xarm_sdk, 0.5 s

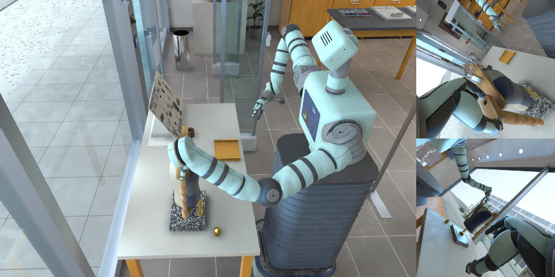R 232 -299 232, 41 49 -77, 49 59 64, 43, tips 13 1 105, 13 77 105, 5 37 62. L 581 222 390, 17 -1 -99, 1 100 0, 33, tips 12 -6 105, 12 -65 105, 5 -38 52. Base. Camera 511 955 1142, -2 -77 -64, -100 4 -1
right.set_servo_cartesian([232.0, -298.9, 232.0, 140.3, 0.0, 140.0])
right.set_gripper_position(458)
right.move_thumb(12.9, 1.0, 104.6)
right.move_index(12.6, 77.4, 105.4)
right.move_middle(5.2, 36.7, 62.5)
left.set_servo_cartesian([581.0, 221.6, 390.3, -179.8, 9.6, 179.2])
left.set_gripper_position(343)
left.move_thumb(12.1, -6.5, 104.6)
left.move_index(12.1, -65.3, 105.1)
left.move_middle(5.1, -38.0, 52.4)
base.move(0.0, 0.0, 0.0)

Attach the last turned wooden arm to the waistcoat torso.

right.set_servo_cartesian([232.0, -298.9, 232.0, 140.4, 0.1, 140.0])
right.move_thumb(12.8, 1.1, 104.6)
right.move_index(12.5, 77.4, 105.4)
right.move_middle(5.2, 36.7, 62.6)
left.set_servo_cartesian([578.0, 221.8, 380.0, -179.7, 9.6, 180.4])
left.set_gripper_position(185)
left.move_thumb(12.6, -25.5, 102.6)
left.move_index(14.5, -46.9, 101.6)
left.move_middle(5.1, -38.0, 52.3)
